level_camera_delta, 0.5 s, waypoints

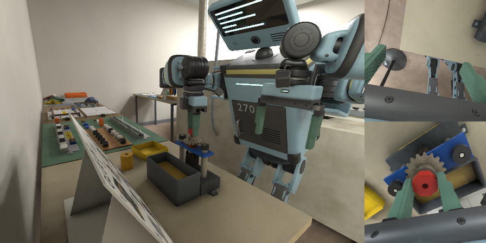R 40 183 620, 1 100 1, 31 0 -95, 34. L 242 136 428, -2 100 1, -60 -2 80, 110. Base. Camera 369, 0 24 97, 100 -2 0

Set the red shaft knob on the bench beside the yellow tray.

R482496571500583501488 L449503548500500500461 B500500500
